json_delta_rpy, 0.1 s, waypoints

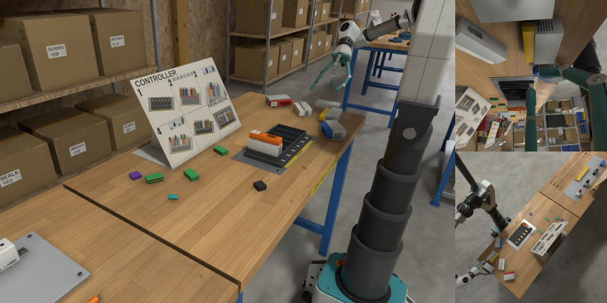R 354 -443 989, -8 69 -72, -86 31 39, 97, tips 0 -125 186, 17 10 200, -17 10 199. Base. Camera -15 967 1398, 48 -74 -48, -83 -55 2

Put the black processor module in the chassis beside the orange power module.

{"arm": {"position": {"x": -19.0, "y": -94.4, "z": -27.4}, "rotation": {"roll": -2.1, "pitch": -19.4, "yaw": 23.8}, "grip": 0.55, "index": {"index_x": 0.6, "index_y": 0.6, "index_z": -0.4}, "middle": {"middle_x": 0.1, "middle_y": 0.0, "middle_z": 0.0}}}
